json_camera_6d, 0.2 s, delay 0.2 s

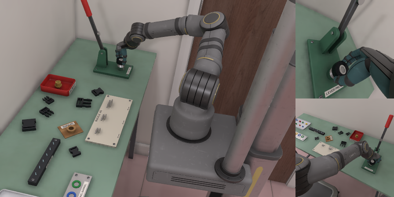R -118 -173 1444, -12 78 61, -46 -59 66, 36, tips 13 15 104, 18 64 105, 4 63 105. Base. Camera 827, 12 -78 -61
{"arm": {"position": [-0.118, -0.173, 1.444], "rotation": [-0.881, 0.204, -0.427, -0.459, -0.591, 0.663], "gripper": 0.036, "thumb": [0.013, 0.015, 0.104], "index": [0.018, 0.064, 0.105], "middle": [0.004, 0.063, 0.105]}, "base": [0.000, 0.000, 0.000]}

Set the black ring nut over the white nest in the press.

{"arm": {"position": [-0.120, -0.168, 1.443], "rotation": [-0.881, 0.204, -0.427, -0.459, -0.592, 0.663], "gripper": 0.021, "thumb": [0.014, 0.030, 0.101], "index": [0.017, 0.053, 0.103], "middle": [0.003, 0.058, 0.104]}, "base": [0.000, 0.000, 0.000]}
